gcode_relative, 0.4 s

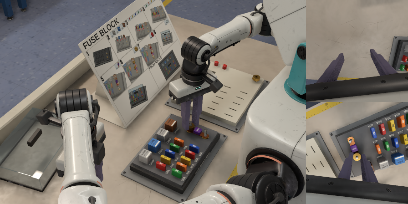R 390 -77 46, 0 0 -100, 38 93 0, 23. L 391 334 146, 0 -1 -100, 32 -95 0, 80. Base. Camera -100 726 953, 46 -59 -66, -79 -62 0

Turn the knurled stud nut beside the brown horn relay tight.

T1 G91 G1 X-0.5 Y0.4 Z-0.2 A0.0 B0.0 C-47.8 S0.0
